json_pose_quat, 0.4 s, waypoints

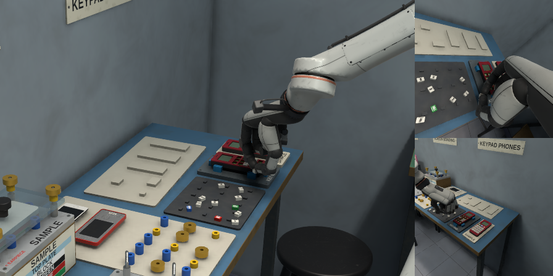R 541 -21 51, 2 2 -100, 79 -61 1, 0, tips 25 53 155, 27 79 157, 9 61 95, -14 58 84, -31 58 76. Base. Camera 41 1292 705, 40 -83 -38, -89 -45 5
{"arm": {"position": [0.541, -0.021, 0.051], "rotation": [0.004, -0.897, -0.442, -0.015], "gripper": 0.000, "thumb": [0.025, 0.053, 0.155], "index": [0.027, 0.079, 0.157], "middle": [0.009, 0.061, 0.095], "ring": [-0.014, 0.058, 0.084], "little": [-0.031, 0.058, 0.076]}, "base": [0.000, 0.000, 0.000]}

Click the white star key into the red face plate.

{"arm": {"position": [0.549, -0.041, 0.053], "rotation": [0.010, -0.830, -0.557, -0.035], "thumb": [0.025, 0.057, 0.153], "index": [0.027, 0.075, 0.155], "middle": [0.009, 0.064, 0.091], "ring": [-0.014, 0.059, 0.081], "little": [-0.030, 0.058, 0.074]}}
